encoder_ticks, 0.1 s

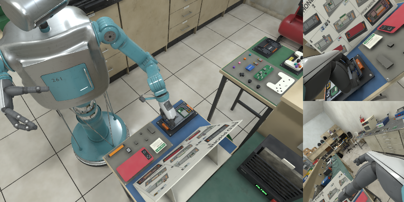R joints 84 35 -40 141 45 -98 148, 449 -67 428, 47 85 -23, 84 -51 -19, 96, tips 15 -12 123, 21 106 124, 4 106 125. L joints 8 36 4 122 22 -90 30, 440 375 19, -5 -1 -100, -95 -30 5, 2, tips 17 -34 106, 19 -57 108, 6 -45 63. Torso joints 310. Base. Camera 907 107 930, -54 22 -81, 40 91 -2
3008,2445,1595,3653,2562,936,3728,96,15,-12,123,21,106,124,4,106,125,2139,2455,2094,3439,2304,1026,2389,2,17,-34,106,19,-57,108,6,-45,63,310,0,0,2048

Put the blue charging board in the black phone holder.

3008,2445,1595,3653,2562,936,3728,96,15,-12,123,21,106,124,4,106,125,2139,2455,2093,3439,2303,1027,2389,7,17,-31,106,19,-59,108,6,-45,63,310,0,0,2048
